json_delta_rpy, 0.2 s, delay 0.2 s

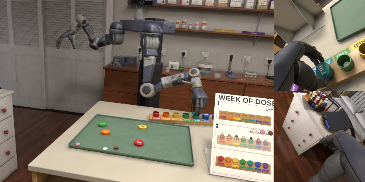R 420 -370 1101, 0 0 -100, 97 -26 0, 96, tips 15 -12 123, 21 106 124, 4 106 125, -13 107 122, -28 104 102. L 26 606 858, 11 19 -97, -51 -83 -22, 35, tips 15 -19 124, 24 -68 126, 7 -68 125, -10 -42 56, -22 -42 51. Base. Camera 1013 1368 1290, -57 -77 -27, -81 58 7

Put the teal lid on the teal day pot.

{"left": {"position": {"x": 0.2, "y": 1.3, "z": -3.4}, "rotation": {"roll": -5.6, "pitch": 3.5, "yaw": -0.2}, "grip": 0.21, "thumb": {"thumb_x": 1.9, "thumb_y": 0.2, "thumb_z": -0.2}, "ring": {"ring_x": -0.3, "ring_y": -1.1, "ring_z": -0.1}}}
